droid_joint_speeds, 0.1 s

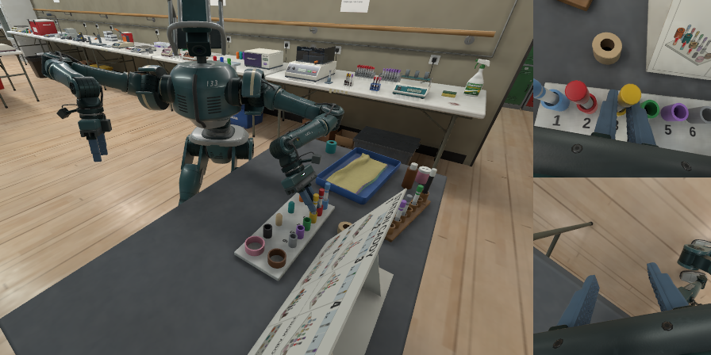R joints 127 57 -117 117 -79 80 -54, 427 -243 913, 18 0 -98, -92 -35 -17, 60. L joints 63 71 -69 110 40 -91 93, 484 459 809, 36 53 -77, 82 -57 -1, 12. Torso joints 255. Base. Camera 1140 371 1333, -83 -8 -55, -10 99 1

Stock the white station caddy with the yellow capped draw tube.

[0.00, 0.00, 0.00, 0.00, 0.00, 0.00, 0.00, 0.45, -0.02, 0.00, -0.01, -0.01, -0.02, 0.03, 0.02, 0.91, 0.000, 0.000, 0.000, 0.00]
